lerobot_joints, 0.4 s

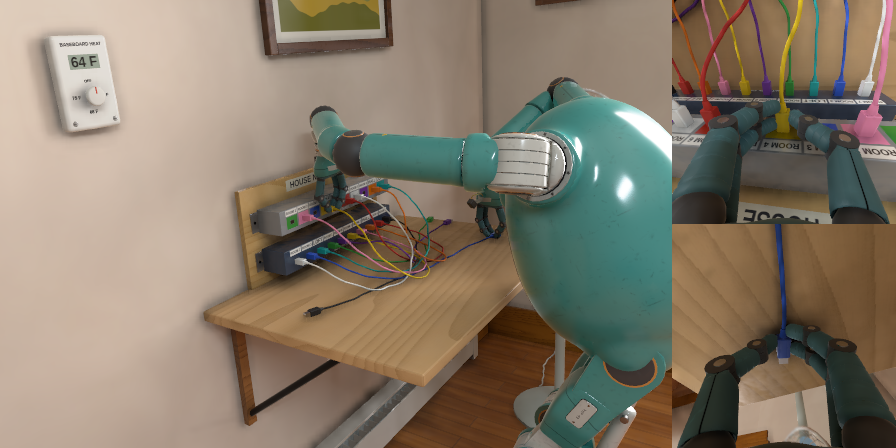R joints 98 92 -102 132 78 -67 84, 345 -335 18, -1 -12 -99, 94 -34 3, 9, tips 0 -15 145, 12 10 146, -12 13 146. L joints 107 35 -65 59 88 -90 -49, 636 56 177, 10 -12 -99, 10 99 -11, 8, tips 0 12 145, 12 -12 146, -12 -14 147. Torso joints 436. Base. Camera -298 1232 553, 59 -76 -27, -80 -60 -9
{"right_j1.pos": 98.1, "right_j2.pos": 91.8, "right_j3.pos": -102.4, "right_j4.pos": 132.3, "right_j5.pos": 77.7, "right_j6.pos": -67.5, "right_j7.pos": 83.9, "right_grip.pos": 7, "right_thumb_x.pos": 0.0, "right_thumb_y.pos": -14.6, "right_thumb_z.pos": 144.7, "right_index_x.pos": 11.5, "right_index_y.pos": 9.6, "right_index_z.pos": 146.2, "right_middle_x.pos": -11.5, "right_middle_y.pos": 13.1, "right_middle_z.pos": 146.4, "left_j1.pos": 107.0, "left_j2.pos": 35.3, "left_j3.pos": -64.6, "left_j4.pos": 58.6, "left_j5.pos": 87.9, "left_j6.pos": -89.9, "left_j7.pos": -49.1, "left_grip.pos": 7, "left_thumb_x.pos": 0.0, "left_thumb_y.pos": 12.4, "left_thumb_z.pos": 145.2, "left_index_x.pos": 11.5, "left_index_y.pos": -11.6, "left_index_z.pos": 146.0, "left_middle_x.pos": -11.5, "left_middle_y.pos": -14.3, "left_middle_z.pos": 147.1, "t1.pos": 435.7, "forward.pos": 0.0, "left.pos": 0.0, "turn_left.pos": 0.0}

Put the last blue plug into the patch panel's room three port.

{"right_j1.pos": 98.7, "right_j2.pos": 92.3, "right_j3.pos": -102.0, "right_j4.pos": 132.9, "right_j5.pos": 78.5, "right_j6.pos": -68.4, "right_j7.pos": 83.6, "right_grip.pos": 0, "right_thumb_x.pos": 0.0, "right_thumb_y.pos": 0.4, "right_thumb_z.pos": 138.2, "right_index_x.pos": 11.5, "right_index_y.pos": -2.1, "right_index_z.pos": 141.6, "right_middle_x.pos": -11.5, "right_middle_y.pos": 0.4, "right_middle_z.pos": 141.7, "left_j1.pos": 107.0, "left_j2.pos": 35.4, "left_j3.pos": -64.6, "left_j4.pos": 58.9, "left_j5.pos": 87.9, "left_j6.pos": -89.9, "left_j7.pos": -48.9, "left_grip.pos": 0, "left_thumb_x.pos": 0.0, "left_thumb_y.pos": -2.9, "left_thumb_z.pos": 138.3, "left_index_x.pos": 11.5, "left_index_y.pos": -0.2, "left_index_z.pos": 141.4, "left_middle_x.pos": -11.5, "left_middle_y.pos": -0.6, "left_middle_z.pos": 141.0, "t1.pos": 435.6, "forward.pos": 0.3, "left.pos": -0.1, "turn_left.pos": 0.0}
